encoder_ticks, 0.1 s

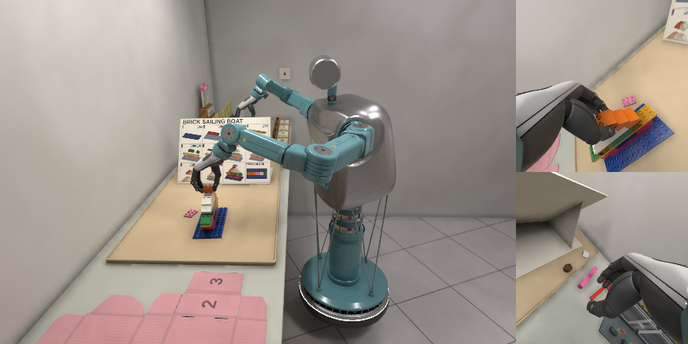R joints 124 85 -80 132 83 -91 54, 426 -352 198, 0 1 -100, 99 -14 0, 40, tips 15 19 124, 21 74 125, 4 74 125. L joints 103 48 -76 87 72 -71 30, 646 258 140, 2 -1 -100, -98 19 -2, 25, tips 15 -25 124, 22 -65 125, 4 -66 125. Torso joints 216. Base. Camera 619 1266 617, -14 -91 -40, -98 17 -5
3457,3011,1139,3550,2987,1015,2664,40,15,19,124,21,74,125,4,74,125,3219,2591,1179,3041,2864,1245,2387,25,15,-25,124,22,-65,125,4,-66,125,216,0,0,2048

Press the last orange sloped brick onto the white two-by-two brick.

3458,3007,1140,3547,2988,1013,2665,40,15,19,124,21,74,125,4,74,125,3213,2588,1175,3037,2867,1243,2384,10,20,-64,108,20,-38,114,5,-52,120,215,0,0,2048
